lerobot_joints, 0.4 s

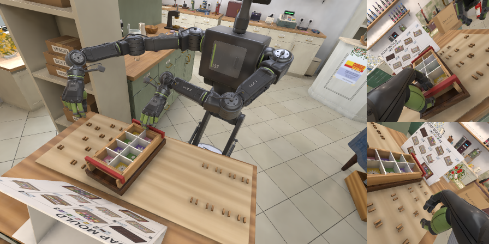R joints 79 45 -76 41 108 -63 -51, 638 -401 141, 0 0 -100, 78 63 0, 22, tips 15 28 124, 24 65 126, 7 65 126, -10 40 66, -21 39 59. L joints 65 -12 -84 78 17 -97 91, 488 -160 104, 17 0 -99, -98 -14 -16, 23, tips 15 -28 125, 24 -66 126, 6 -65 125, -10 -40 66, -22 -38 59. Torso joints 462. Base. Camera 936 269 647, -67 -37 -64, -55 83 10
{"right_j1.pos": 79.2, "right_j2.pos": 45.4, "right_j3.pos": -75.7, "right_j4.pos": 41.2, "right_j5.pos": 108.2, "right_j6.pos": -63.1, "right_j7.pos": -51.3, "right_grip.pos": 23, "right_thumb_x.pos": 15.1, "right_thumb_y.pos": 28.0, "right_thumb_z.pos": 124.3, "right_index_x.pos": 23.6, "right_index_y.pos": 65.3, "right_index_z.pos": 125.6, "right_middle_x.pos": 6.8, "right_middle_y.pos": 65.4, "right_middle_z.pos": 125.6, "right_ring_x.pos": -10.1, "right_ring_y.pos": 39.9, "right_ring_z.pos": 65.6, "right_little_x.pos": -21.5, "right_little_y.pos": 39.0, "right_little_z.pos": 59.3, "left_j1.pos": 64.8, "left_j2.pos": -12.1, "left_j3.pos": -83.9, "left_j4.pos": 78.0, "left_j5.pos": 16.5, "left_j6.pos": -96.8, "left_j7.pos": 90.6, "left_grip.pos": 24, "left_thumb_x.pos": 14.9, "left_thumb_y.pos": -28.0, "left_thumb_z.pos": 124.7, "left_index_x.pos": 24.0, "left_index_y.pos": -65.7, "left_index_z.pos": 125.5, "left_middle_x.pos": 6.3, "left_middle_y.pos": -65.5, "left_middle_z.pos": 125.0, "left_ring_x.pos": -9.8, "left_ring_y.pos": -40.1, "left_ring_z.pos": 65.5, "left_little_x.pos": -21.5, "left_little_y.pos": -38.4, "left_little_z.pos": 59.1, "t1.pos": 461.7, "forward.pos": 0.0, "left.pos": 0.0, "turn_left.pos": 0.0}

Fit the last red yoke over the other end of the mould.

{"right_j1.pos": 79.1, "right_j2.pos": 45.4, "right_j3.pos": -75.7, "right_j4.pos": 41.2, "right_j5.pos": 108.2, "right_j6.pos": -63.1, "right_j7.pos": -51.3, "right_grip.pos": 23, "right_thumb_x.pos": 14.7, "right_thumb_y.pos": 28.1, "right_thumb_z.pos": 124.4, "right_index_x.pos": 23.6, "right_index_y.pos": 65.3, "right_index_z.pos": 125.6, "right_middle_x.pos": 6.8, "right_middle_y.pos": 65.5, "right_middle_z.pos": 125.7, "right_ring_x.pos": -10.1, "right_ring_y.pos": 40.0, "right_ring_z.pos": 65.8, "right_little_x.pos": -21.2, "right_little_y.pos": 39.0, "right_little_z.pos": 59.3, "left_j1.pos": 66.9, "left_j2.pos": -11.7, "left_j3.pos": -84.5, "left_j4.pos": 79.1, "left_j5.pos": 18.9, "left_j6.pos": -97.5, "left_j7.pos": 91.4, "left_grip.pos": 24, "left_thumb_x.pos": 15.0, "left_thumb_y.pos": -27.8, "left_thumb_z.pos": 124.7, "left_index_x.pos": 24.0, "left_index_y.pos": -65.7, "left_index_z.pos": 125.5, "left_middle_x.pos": 6.3, "left_middle_y.pos": -65.7, "left_middle_z.pos": 125.1, "left_ring_x.pos": -9.9, "left_ring_y.pos": -40.4, "left_ring_z.pos": 66.1, "left_little_x.pos": -21.5, "left_little_y.pos": -39.2, "left_little_z.pos": 59.7, "t1.pos": 461.7, "forward.pos": 0.2, "left.pos": 0.0, "turn_left.pos": 0.0}
